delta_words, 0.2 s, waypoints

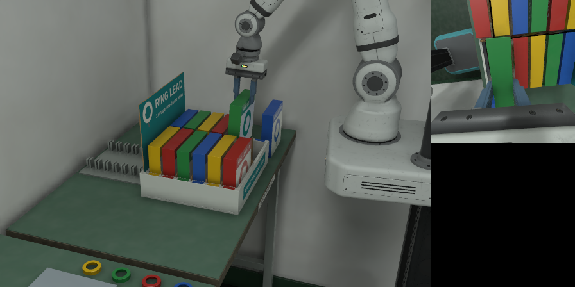R 87 541 1453, -4 100 1, -94 -5 33, 35. Base. Camera 772, 0 43 90, 100 -1 0

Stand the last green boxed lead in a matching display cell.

R left 1 down 11 away 1 ccw 1 close 4
